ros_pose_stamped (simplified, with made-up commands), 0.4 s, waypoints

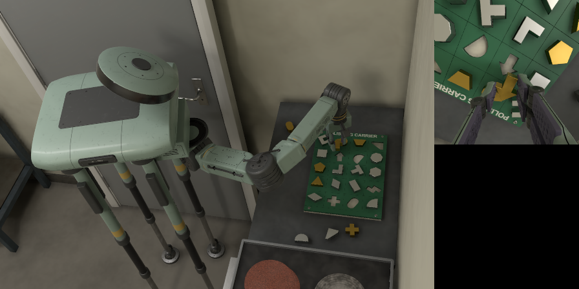R 728 29 68, 0 1 -100, -97 -24 0, 32. Base. Camera 557 -1157 1578, -14 63 -76, 98 -2 -19
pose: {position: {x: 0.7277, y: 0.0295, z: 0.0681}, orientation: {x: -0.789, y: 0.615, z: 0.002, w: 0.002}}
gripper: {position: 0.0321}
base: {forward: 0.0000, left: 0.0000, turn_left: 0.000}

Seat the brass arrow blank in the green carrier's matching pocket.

pose: {position: {x: 0.7305, y: 0.0036, z: 0.0582}, orientation: {x: -0.757, y: 0.653, z: -0.002, w: 0.001}}
gripper: {position: 0.0258}
base: {forward: -0.0003, left: -0.0004, turn_left: 0.000}
